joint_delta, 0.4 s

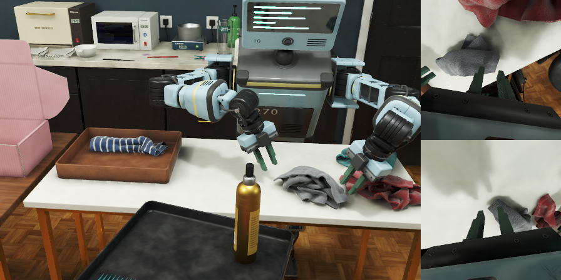R joints 133 32 -89 98 105 -72 35, 539 -51 869, 2 41 -91, -51 79 34, 27. L joints 133 22 -91 48 116 -96 -26, 656 166 878, -18 -34 -92, 79 51 -34, 27. Torso joints 261. Base. Camera 1670 -121 1477, -90 -9 -43, -10 99 1

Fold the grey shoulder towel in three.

R485554498563468583681500 L475522523486534519592500 T501 B500500500
